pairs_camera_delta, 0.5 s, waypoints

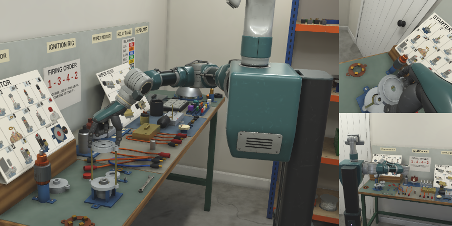R -205 96 1280, -4 98 20, -97 0 -23, 45, tips 15 10 125, 15 94 126, 6 45 63, -10 43 56, -22 42 51. Base. Camera 656, 4 -96 -28

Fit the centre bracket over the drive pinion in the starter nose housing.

position x=-2 y=+64 z=+19 grip=-15 thumb thumb_x=+1 thumb_y=+20 thumb_z=-2 index index_x=+1 index_y=-18 index_z=+1 middle middle_x=+0 middle_y=+0 middle_z=+0 ring ring_x=+0 ring_y=+0 ring_z=+0 little little_x=+0 little_y=+0 little_z=+0 | base forward=+0 left=+0 turn_left=+0.0
